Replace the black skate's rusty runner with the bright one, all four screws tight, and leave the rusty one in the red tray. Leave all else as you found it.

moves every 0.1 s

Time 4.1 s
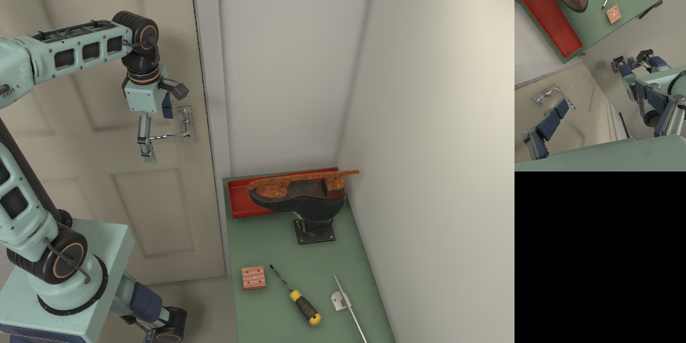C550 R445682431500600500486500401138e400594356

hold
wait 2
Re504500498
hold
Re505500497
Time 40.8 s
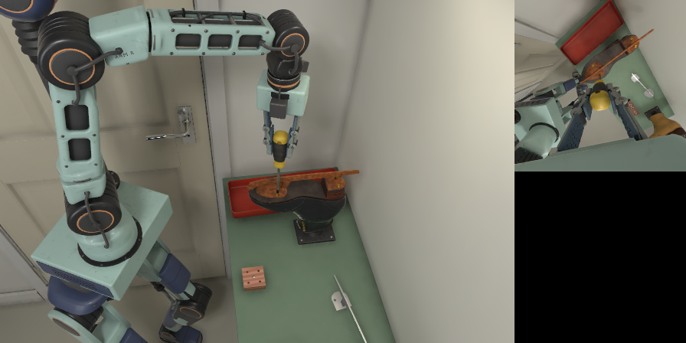C550 R515676419500600500594499466032e431596392

R499500500500554500500
R500500500501555500500
R500499501501554500500
R500499501500555500500
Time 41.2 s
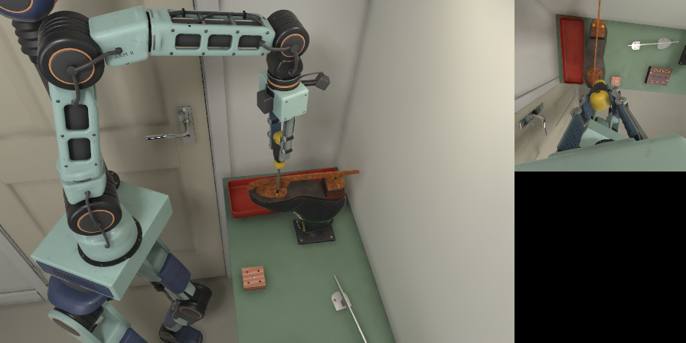C550 R515676419500600500538500407032e431596392

R500500501500553500500
R500500500500549500500
R500501500500543500500
R500503500500525500500
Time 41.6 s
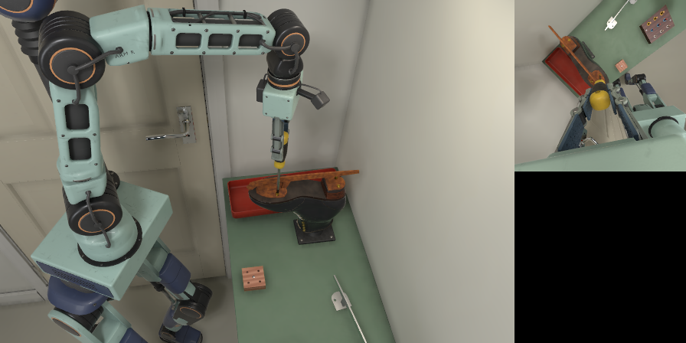C550 R515676419500600500466500406032e431596392

R500505500500506500500
R500504500500482500500
R500503500500463500500
R500503500500452500500
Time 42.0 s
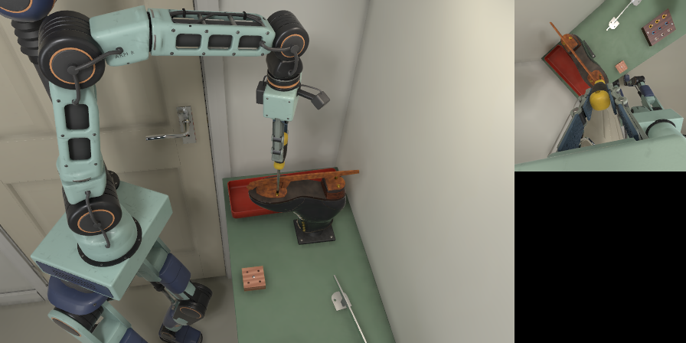C550 R515677419500600499486499401032e431596392

R500503499500447500500
R501503500500444500500
R501503500500444500500
R501503500500445500500
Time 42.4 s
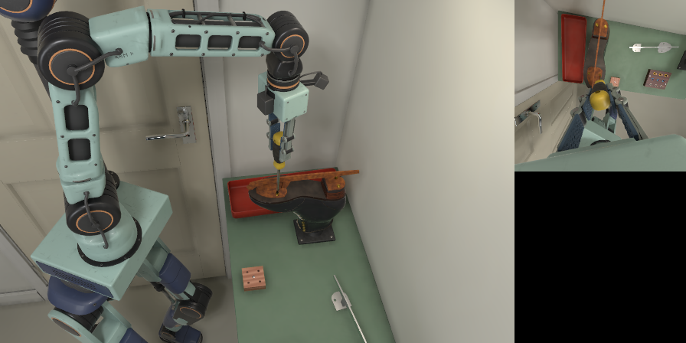C550 R515677419500600500561500421032e431596391

R500503500500444500500
R501503500500443500500
R501503500500445500500
R501503500500444500500
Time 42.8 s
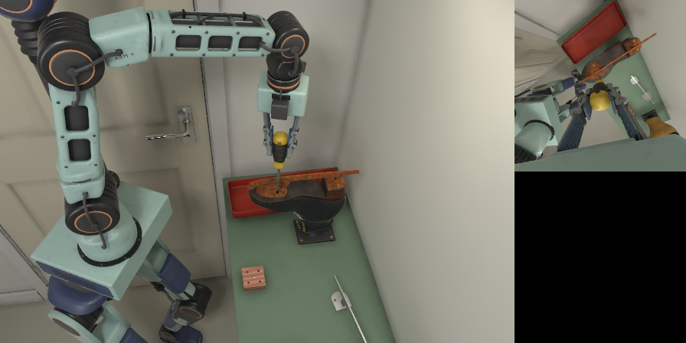C550 R516677419500600500600500493032e432596391

R500503501500445500500
R500503501500444500500
R500503501500445500500
R500503500500448500500
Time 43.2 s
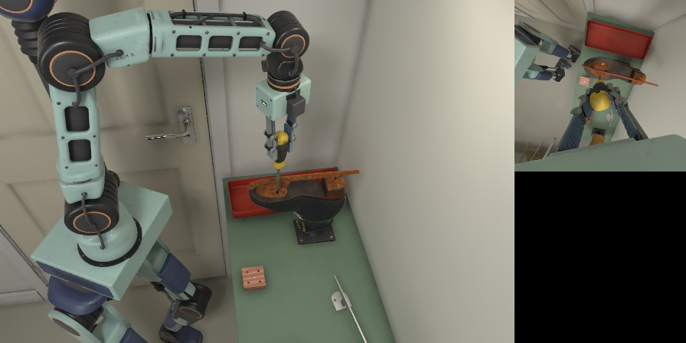C550 R516677419500600500573499568032e432596391

R501503500500455500500
R501503500500472500500
hold
R500503500
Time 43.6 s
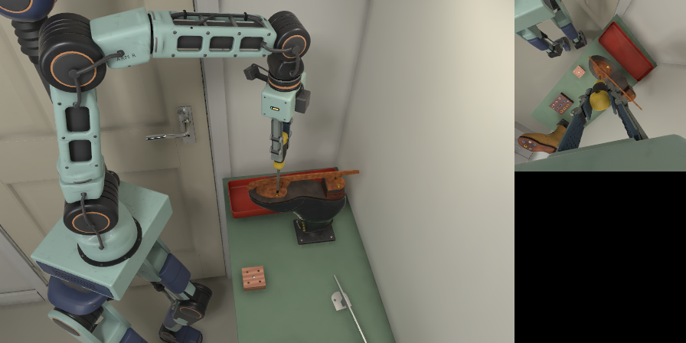C550 R516677419500600501539499592032e432596390

hold
hold
R500500500500500500500
R500497500500504500500
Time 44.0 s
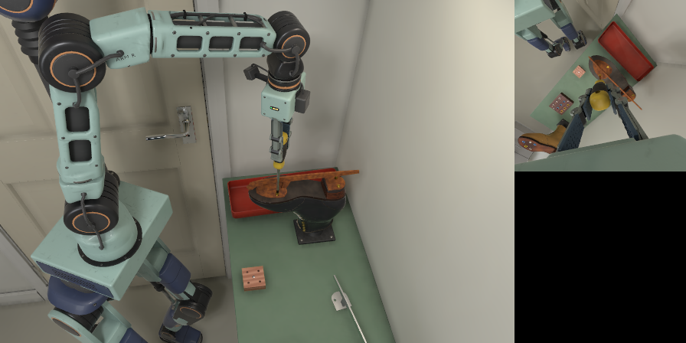C550 R516677419500600501540499592032e432596390

R500497500500519500500
R500498500500536500500
R500500500500546500500
R500500500500552500500
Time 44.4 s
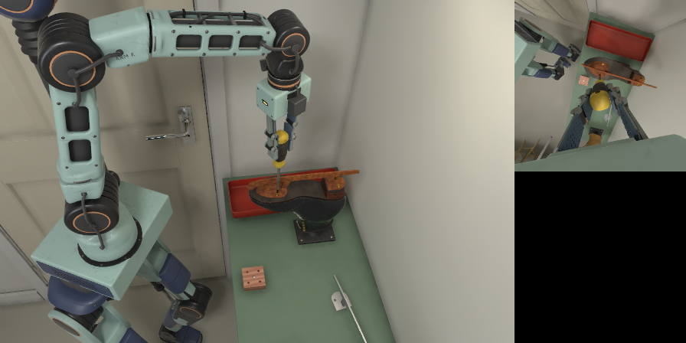C550 R516676419500600500583499555032e431596390

R499500499500554500500
R499500500500554500500
R500500500500554500500
R500499500500554500500
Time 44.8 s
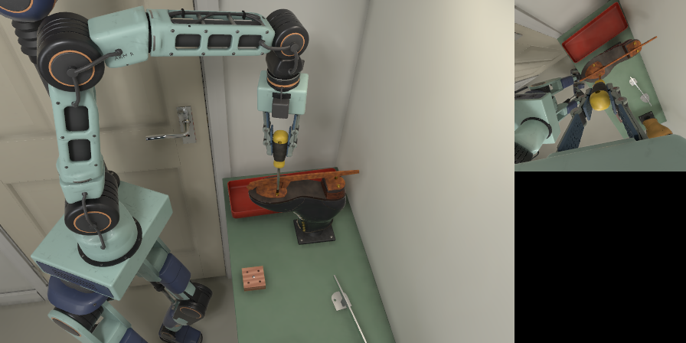C550 R516676419501600500597499476032e431596391

R500499500500555500500
R499500500500555500500
R499501500501553500500
R500500500501554500500
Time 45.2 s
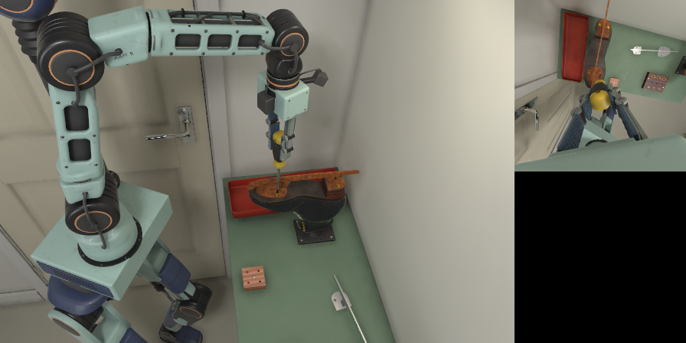C550 R515676419500600500549500413032e431596391

R500499500500555500500
R500500501500555500500
R500500501500550500500
R500500501500542500500
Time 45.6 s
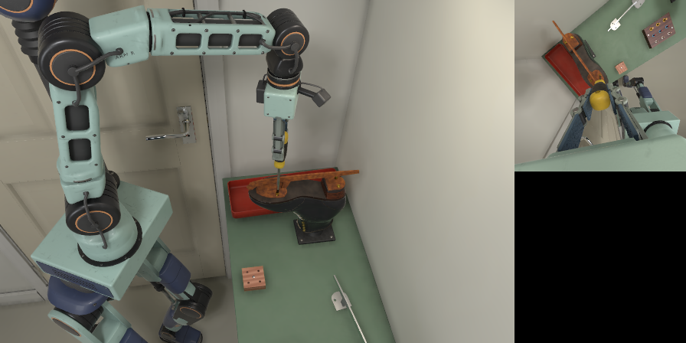C550 R515676419500600499472499404032e431596391

R500503500500526500500
R500505500500505500500
R500504500500483500500
R500503500500463500500
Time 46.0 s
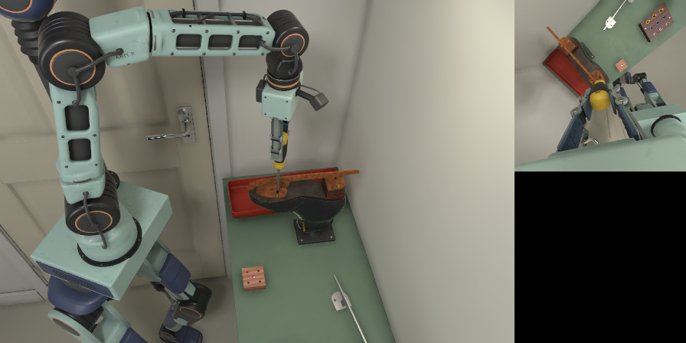C550 R515677419500600499477500403032e432596391

R501503499500452500500
R501503499500447500500
R501503500500445500500
R500503500500444500500
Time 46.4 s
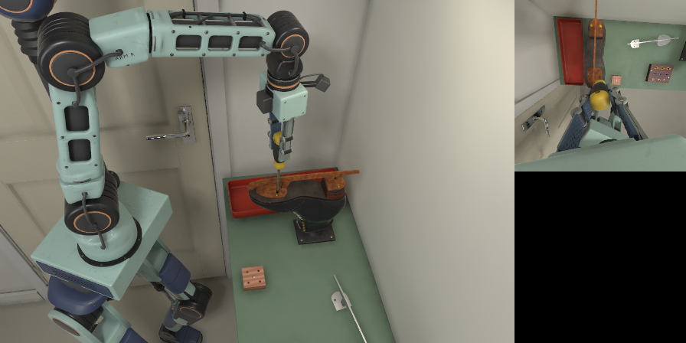C550 R515677419500600500552500415032e432596391

R500503500500444500500
R501503500500443500500
R501503500500444500500
R501503501500444500500
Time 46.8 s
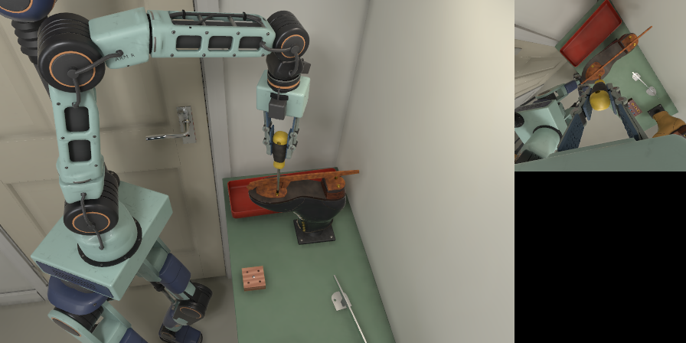C550 R515677419500600500598500482032e432596390

R500503500500444500500
R500503501500445500500
R500503500500444500500
R501503501500445500500
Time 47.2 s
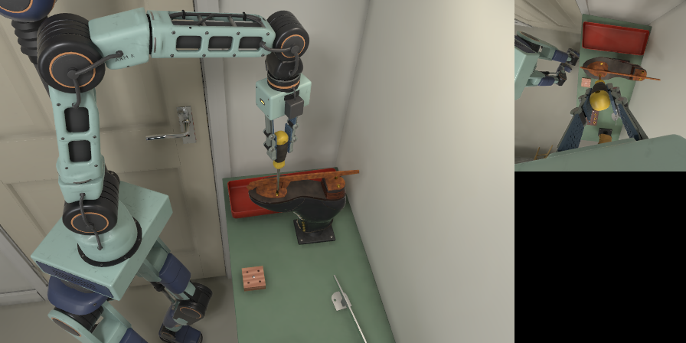C550 R516677419501600501580499561032e432596390

R501503500500448500500
R500503500500456500500
R500503500500473500500
R500503500499490500500
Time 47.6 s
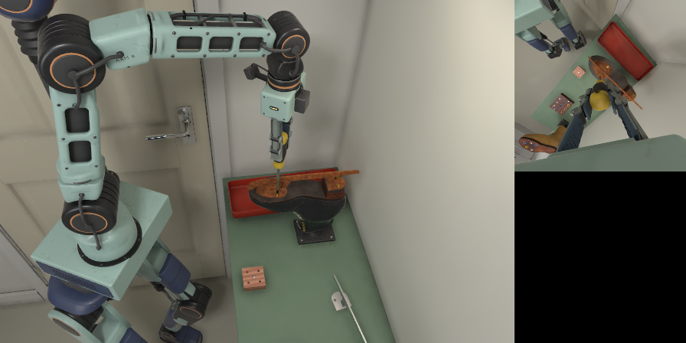C550 R516676419500600501540499592032e432596390

hold
hold
R500500500500500500500
R500497500500504500500
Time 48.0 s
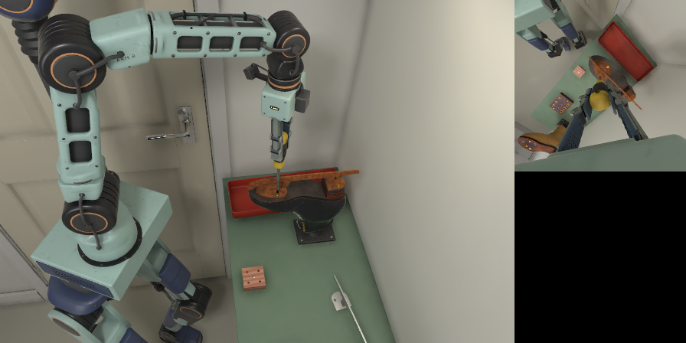C550 R516676419500600501540499592032e432596390

R500497500500519500500
R500498499500536500500
R500500499500546500500
R500500500500552500500
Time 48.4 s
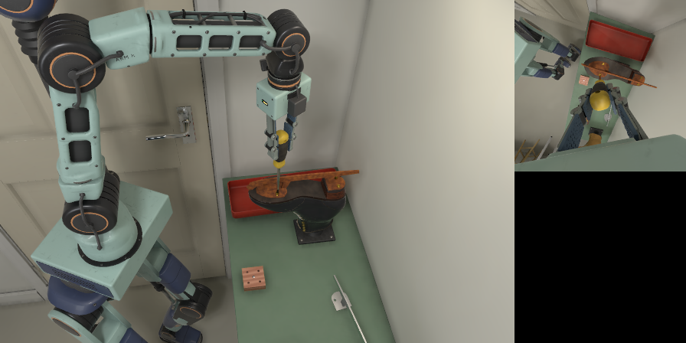C550 R516676419500600501583499556032e432596390

R499500500500554500500
R499500500500554500500
R500500500500554500500
R500499500500555500500
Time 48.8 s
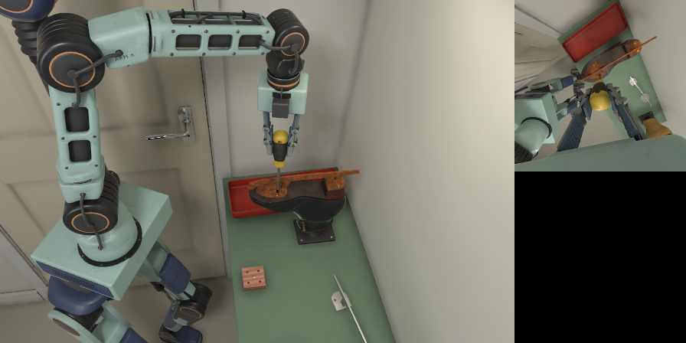C550 R516676419501600500597499476032e431596390

R500500500500555500500
R499500500501554500500
R499500500501555500500
R500499500500554500500
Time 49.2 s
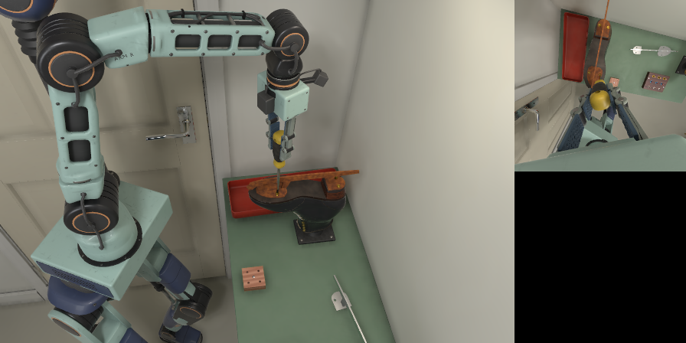C550 R515676419500600500548500412032e431596390

R500500501500554500500e500500505
R500500501500553500500
R500500501500550500500
R500500500500544500500
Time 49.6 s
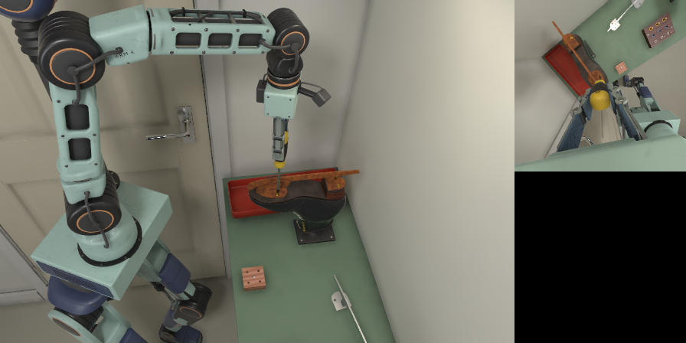C550 R515676419500600499473499404032e431596392

R500503501500525500500
R500505500500506500500
R500504499500482500500
R500503499500463500500
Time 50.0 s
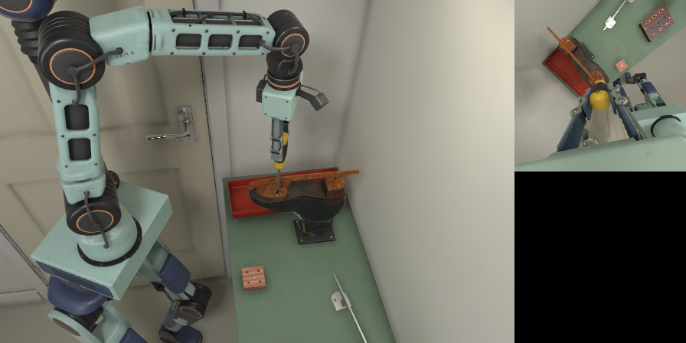C550 R515677419500600500478500403032e431596392

R500503500500452500500
R500503500500448500500
R501503500500445500500
R501503500500443500500
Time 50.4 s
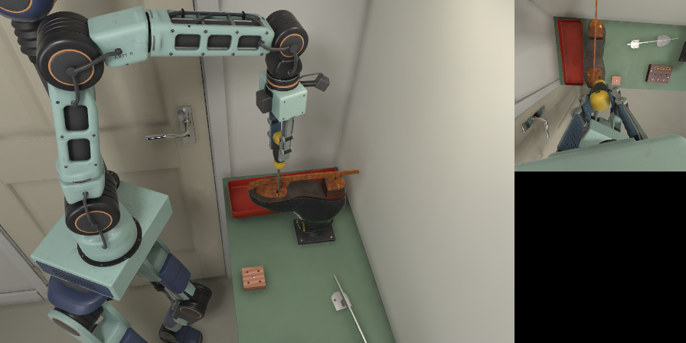C550 R515677419501600500553500415032e431596391

R501503500500444500500
R500503500500445500500
R500503500500445500500
R501502500500444500500
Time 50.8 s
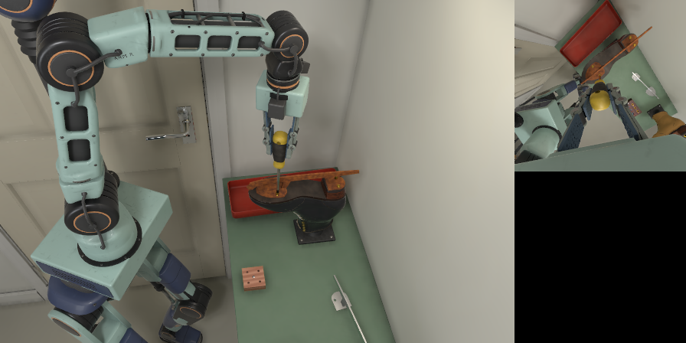C550 R515677419501600500598499481032e431596391

R501502500500444500500
R501502500500444500500
R500502501500444500500
R500502501500444500500
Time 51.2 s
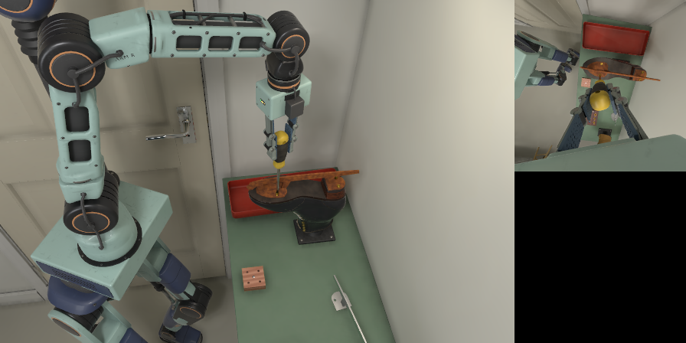C550 R516677419500600501580499560032e432596390

R500502500500449500500
R500502500500455500500
R500502500500472500500
hold
